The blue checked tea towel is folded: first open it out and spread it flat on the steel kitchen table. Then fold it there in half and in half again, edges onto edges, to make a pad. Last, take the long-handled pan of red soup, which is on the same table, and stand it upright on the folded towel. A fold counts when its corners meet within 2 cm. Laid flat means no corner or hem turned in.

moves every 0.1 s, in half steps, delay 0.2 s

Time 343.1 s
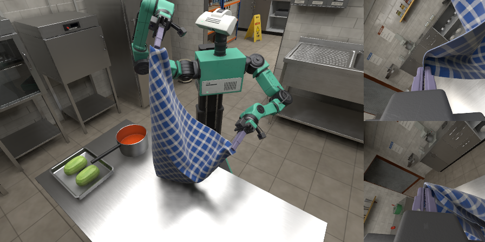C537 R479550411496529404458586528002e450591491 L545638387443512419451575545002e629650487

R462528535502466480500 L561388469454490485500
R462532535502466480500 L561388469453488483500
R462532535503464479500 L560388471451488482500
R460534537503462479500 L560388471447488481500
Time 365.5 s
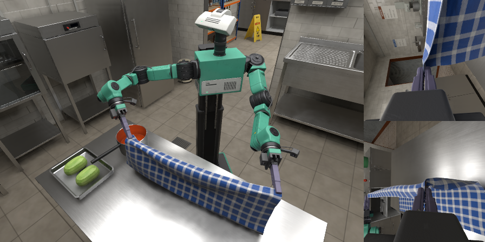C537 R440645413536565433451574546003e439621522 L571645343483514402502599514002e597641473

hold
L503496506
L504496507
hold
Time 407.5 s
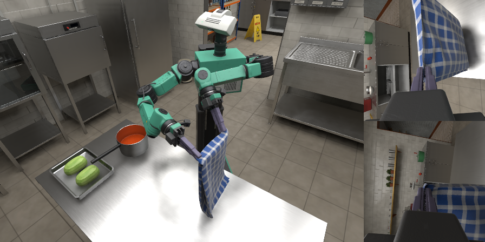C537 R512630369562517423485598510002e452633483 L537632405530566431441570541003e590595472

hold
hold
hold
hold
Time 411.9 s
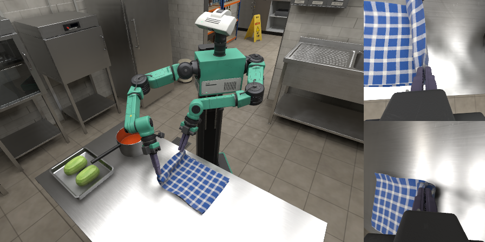C537 R467690400520585451427546550002e442625500 L491690436463589473418483555003e586629471

R479530519509500514500 L479532519505500510500
R481526518508500512500 L482530516504500507500
R485520513505500510500 L486522512503500506500
R492512509504500507500 L492512509502500504500
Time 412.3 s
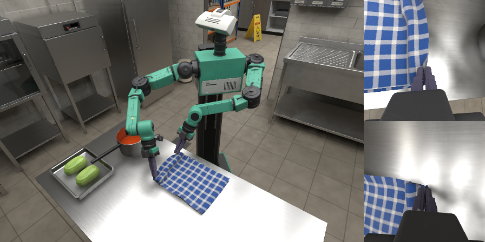C537 R461699404509591459422532553002e443627498 L485699440456587477420473554003e584635473

R497506506
L502502504
hold
hold
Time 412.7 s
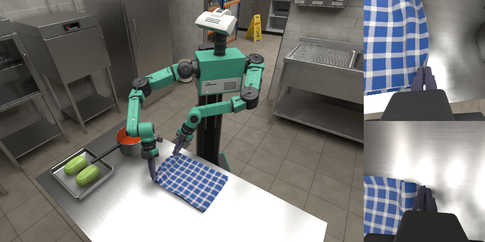C537 R459701405505592461421528554002e443628498 L483701441454586478421471554003e582637474

hold
hold
L501498501
L501498499
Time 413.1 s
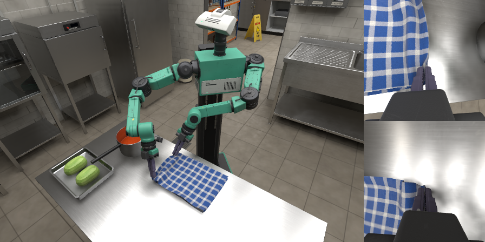C537 R459701405505592461421528554002e443628498 L483701441454586478421471554003e582637474

hold
hold
hold
R503498503500500500520 L502498504500500500519
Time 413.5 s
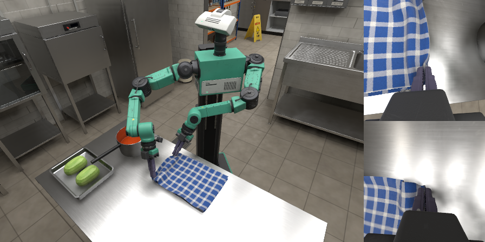C537 R459701405505592461421528554002e443628498 L483701441454586478421471554003e582637474

hold
R500498503
hold
hold
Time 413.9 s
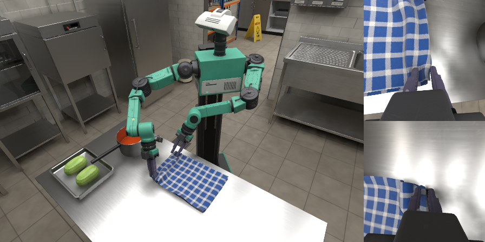C537 R459701405506592461421528554022e443628498 L483701441454586478421471554022e582637474

hold
hold
hold
hold
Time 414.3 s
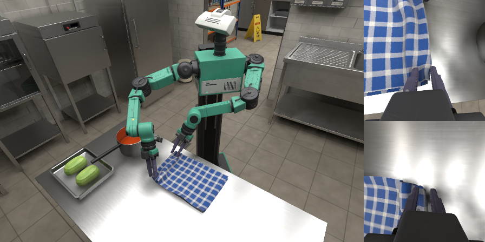C537 R459701406506592461421528554022e443628498 L483701441454586478421471554022e582637474

hold
hold
hold
hold
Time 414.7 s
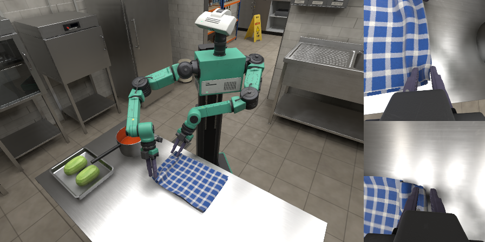C537 R459701405506592461421528554022e443628498 L483701441454586478421471554022e582637474

hold
hold
hold
hold
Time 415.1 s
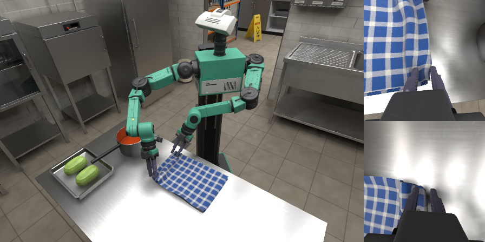C537 R459701405506592461421528554022e443628498 L483701441454586478421471554022e582637474

hold
hold
hold
hold
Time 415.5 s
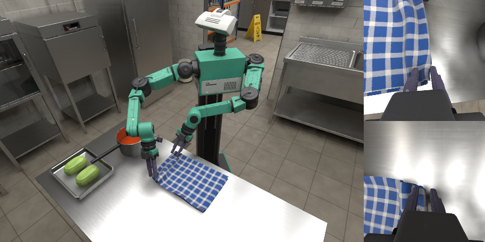C537 R459701405506592461421528554022e443628498 L483701441454586478421471554022e582637474

hold
hold
hold
hold
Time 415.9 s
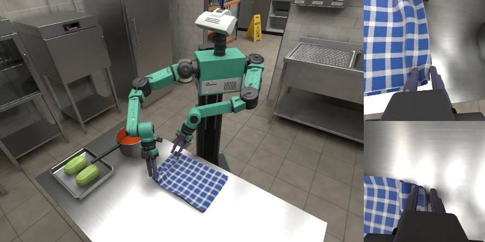C537 R459701405506592461421528554022e443628498 L483701441454586478421471554022e582637474

hold
hold
hold
hold
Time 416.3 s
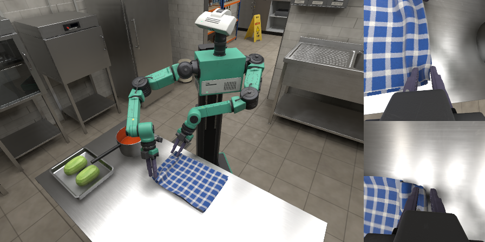C537 R459701405506592461421528554022e443628498 L483701441454586478421471554022e582637474

hold
hold
hold
hold
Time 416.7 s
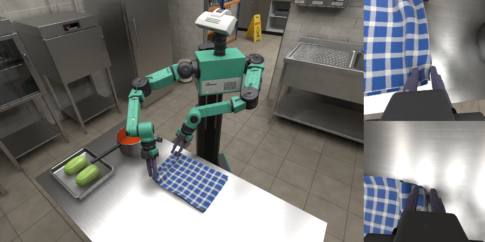C537 R459701405506592461421528554022e443628498 L483701441454586478421471554022e582637474

hold
hold
hold
hold
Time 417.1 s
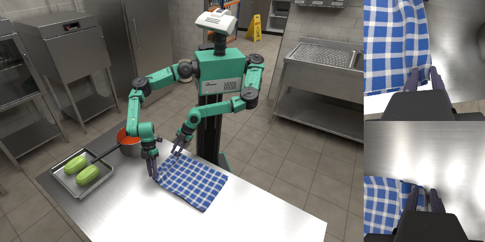C537 R459701405506592461421528554022e443628498 L483701441454586478421471554022e582637474

hold
hold
hold
hold
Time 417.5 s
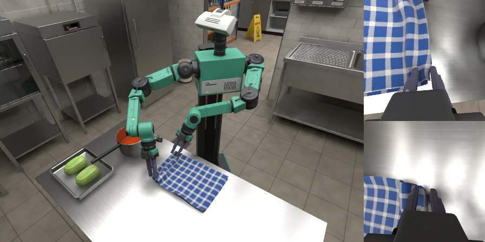C537 R459701405506592461421528554022e443628498 L483701441454586478421471554022e582637474

hold
hold
hold
hold
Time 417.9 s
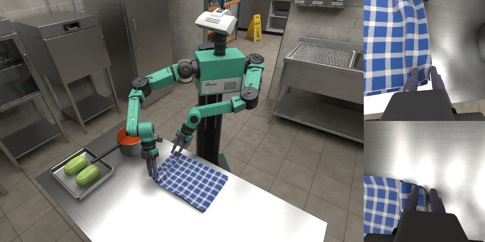C537 R459701405506592461421528554022e443628498 L483701441454586478421471554022e582637474

hold
hold
hold
hold
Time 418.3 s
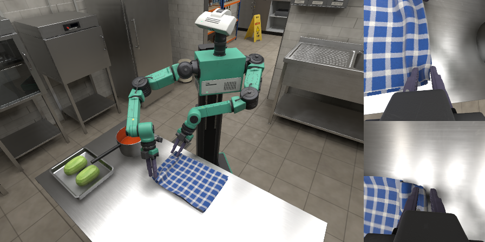C537 R459701405506592461421528554022e443628498 L483701441454586478421471554022e582637474

hold
R502490504 L503492503
R502478507 L506482503
R500458511 L512466505
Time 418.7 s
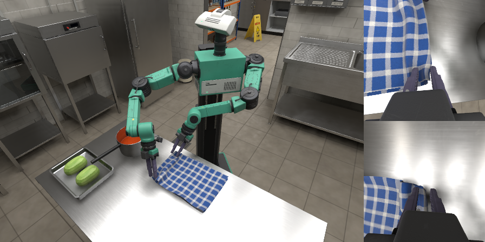C537 R459701406506592461421528554022e443628498 L483701441454586478421471554022e582637474

R496438516 L516448509
R489430520504514496500 L527436506
R481434523508540486500 L542432498
R471446525512564478500 L559436487e559466484
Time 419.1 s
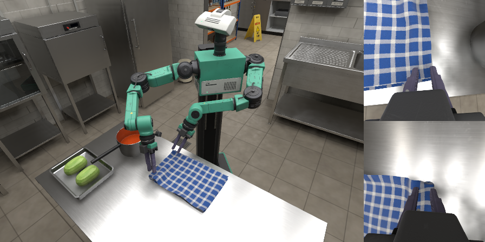C537 R458693407505592461421528554022e442623500 L485695442454586478421471554022e585635472

R464454524515578475500 L576440477
R457458526517586472500 L585444473
R456462530517588470500 L590448471
R456466533516588474500 L594454473500500497500
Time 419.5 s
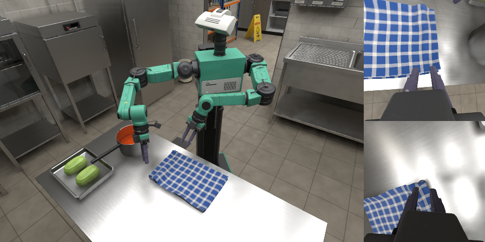C537 R451680413503595468462531587022e440616503 L499679438454586478421471554022e598628469

R452470537515588478500 L598458474497498494500
R449474540516590482500 L602466475495496490500e568474514
R446478543518590484500 L604470476495496487500e563474518
R446482543516590485500 L607474476495496487500e562476522
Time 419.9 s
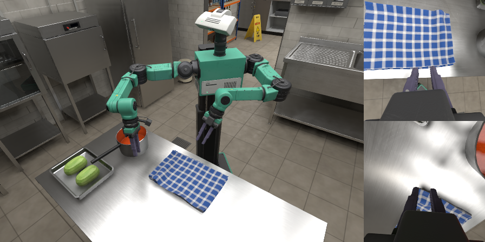C537 R440673420503597477531521593022e440612505 L519670432456586476420474553022e615624470

R445488544516590485500 L607476476495494487500e562480527
R448490544515590487505 L608476478495494487500e556478528
R449494543517590491500 L608474478495496487500
R451496541515592495513 L608474478495496487500
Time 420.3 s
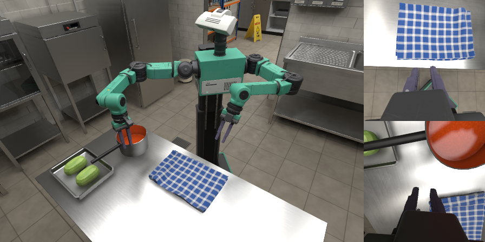C537 R430670427503599487579505561022e440609507 L539665427463589471416482551022e629619475

R453500541515592498500 L607474476495494487500
R453504541517592499500 L605476478495494487500
R455506540517590499500 L605474478494494489500
R463506534514576499510 L591478481495496490500e531488531
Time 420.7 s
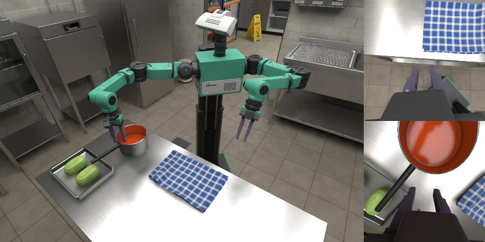C537 R418670437503600497599497488035e440610507 L564659421473590466413492548022e640615482

R473504526510556501500 L566484488497496492500e521488522
R485502516506534503500 L538490494
R496500510 L517496499
L506498500499500499500
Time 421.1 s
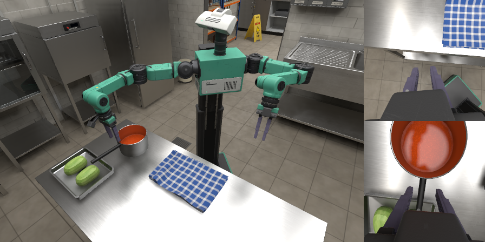C537 R410671442505600504582499443045e440612504 L580655417479590463411499546022e647613489

hold
R503498503500500500500
hold
hold
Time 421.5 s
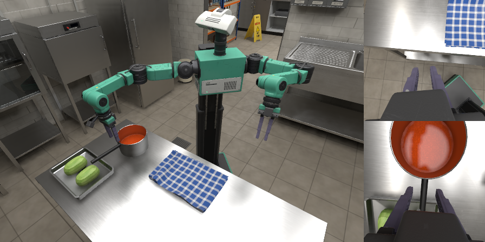C537 R410671443504600505579500438045e440612504 L582655416480590462411500546022e648613490

L502498504
R502504504
R503516506
R504534504
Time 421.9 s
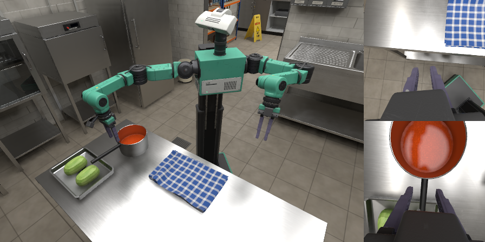C537 R410672443504600505579500438045e440613504 L582655416481590462411500546022e648613490

R506554505
R506568505
R503570506
R503568506
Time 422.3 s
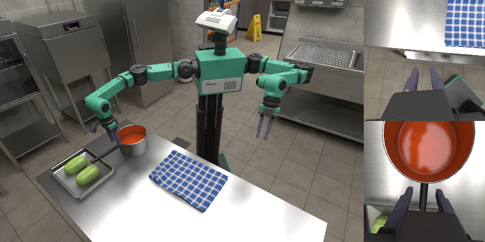C537 R410679443504600506579500438045e440613504 L582655416480590462411500546022e648613490

R503566506
R503556506
R504542507
R507528507
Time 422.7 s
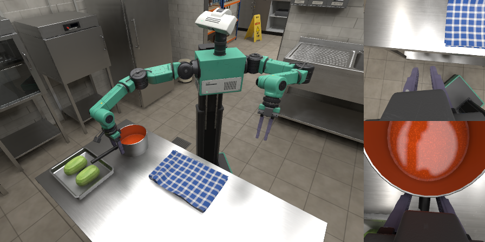C537 R410696444505600506579500438045e441618503 L582655416480590462411500546022e648613490

R507514507
R504506507
hold
hold
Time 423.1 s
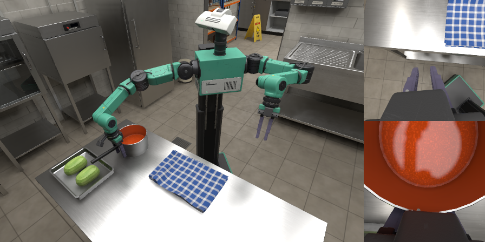C537 R411702445504600506579500438045e441620503 L582655416481590462411500546022e648613490

hold
R503496503500500500460
R503496503500500500460
R503496503500500500460
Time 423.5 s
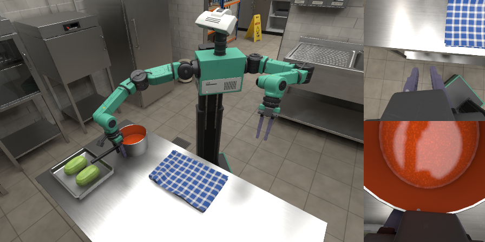C537 R411702445504600506579500438045e441620503 L582655416481590462411500546022e648613490

R502498504500500500460
hold
hold
hold
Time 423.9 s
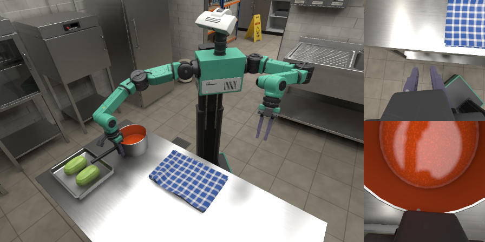C537 R411702445504600506579500438018e441620503 L582655416481590462411500546022e648613490

hold
R503494503
R503490503501500499500
R503480503503500497500
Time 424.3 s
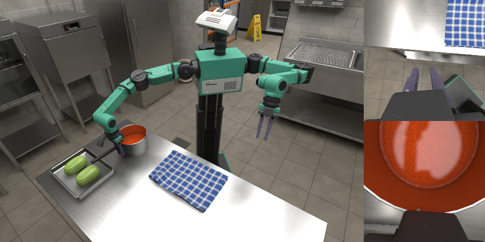C537 R411702445504600506579500438018e441620503 L582655416480590462411500546022e648613490

R503468503504500496500
R504458504507500496500
R512452505510502493500
R528446496508506494500
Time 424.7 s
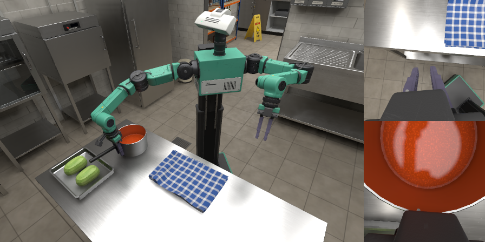C537 R411700444505600506579500439018e441621502 L582655416481591462411500546022e648613490

R543450483507512496500
R558464472505516494500
R569476464504518496500
R574480462503520497500
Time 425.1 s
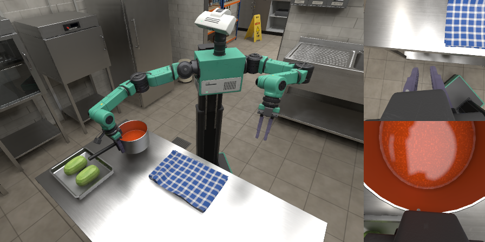C537 R416691440509599510575500434018e442622500 L582654416481590462411500546022e648613490

R575480460503520497500
R574480462501518496500
R574482462503518494500
R574486462503518494500
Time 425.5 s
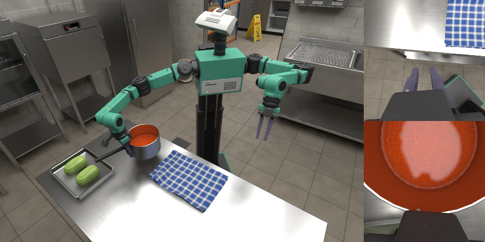C537 R429689431510599509565501424018e444625496 L582655416481591462411500546022e648613490

R575488460503518494500
R575490460501518496500
R576490462501518496500
R575494463503518494500
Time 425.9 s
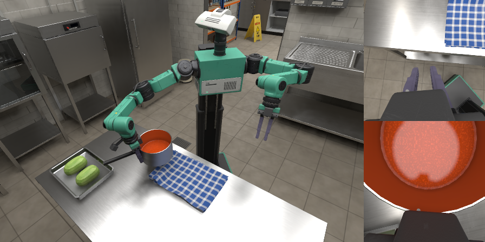C537 R446688420512599507551500414018e447629489 L582655416481591462411500546022e648613490

R575496463503518494500
R575498463503518494500
R575498463501518493500
R572498463500518494500
